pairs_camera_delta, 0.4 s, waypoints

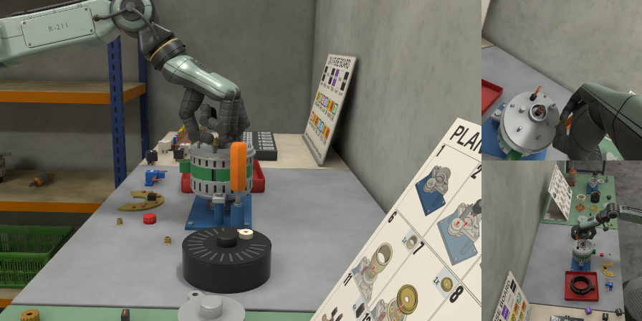R -44 -26 816, 3 97 24, 98 1 -19, 0, tips 23 42 129, 24 68 131, 8 53 79, -14 51 70. Base. Camera 323, 2 -97 -25

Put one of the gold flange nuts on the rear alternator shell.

position x=-3 y=+8 z=+3 thumb thumb_x=+0 thumb_y=+3 thumb_z=-2 index index_x=+0 index_y=-3 index_z=-1 middle middle_x=+0 middle_y=+0 middle_z=+0 ring ring_x=+0 ring_y=+0 ring_z=+0 | base forward=+0 left=+0 turn_left=+0.0
